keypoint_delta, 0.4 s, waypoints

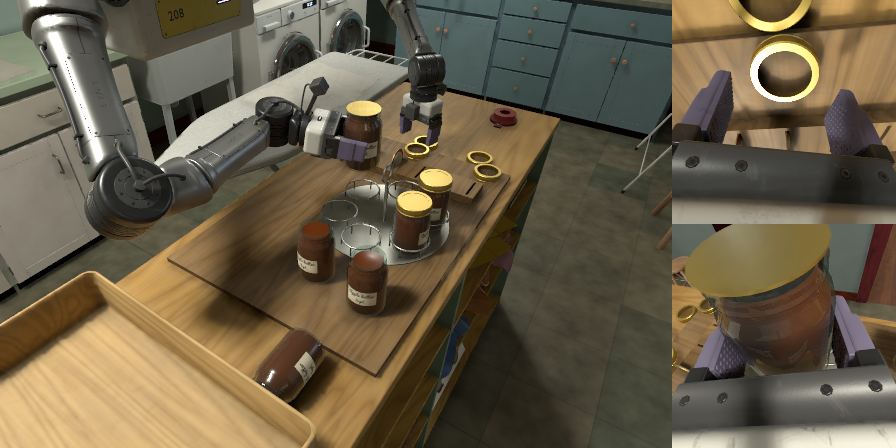R 50 427 789, 98 15 -15, -16 0 -99, 71. L 225 587 1127, 0 100 0, 66 0 -76, 82. Base. Camera 658, 0 62 78, 100 0 0

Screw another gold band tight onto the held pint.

R500499500499499487502499511 L500545498
